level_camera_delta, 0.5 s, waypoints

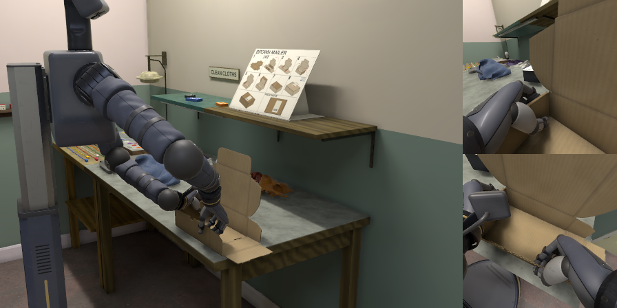R -89 608 1420, -47 88 8, 74 34 58, 0, tips 15 37 123, 20 50 125, 5 52 122, -11 54 119, -27 51 109. L -96 618 1637, 58 74 35, 11 36 -93, 27, tips 15 -26 125, 21 -68 126, 4 -68 125, -12 -69 122, -28 -70 109. Base. Camera 651, 0 24 97, 100 0 0

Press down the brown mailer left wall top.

R499507499498500502500t504531484i500482491m500496498r500500500l500500500 L497518506508504484501t500500500i499501500m500500500r500501500l500500500 B500500500
